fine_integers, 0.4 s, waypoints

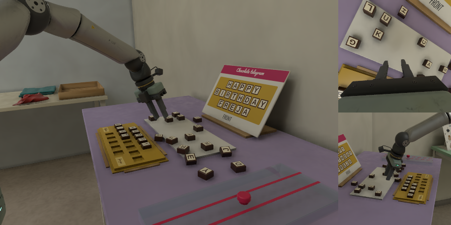R 613 404 65, 35 -8 -93, 49 -83 26, 36. Camera 325 -421 322, 35 90 -27, 93 -38 -4
61279,40362,6538,28065,8220,4802,3584

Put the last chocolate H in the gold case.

65875,41382,6618,22540,16054,4961,3584
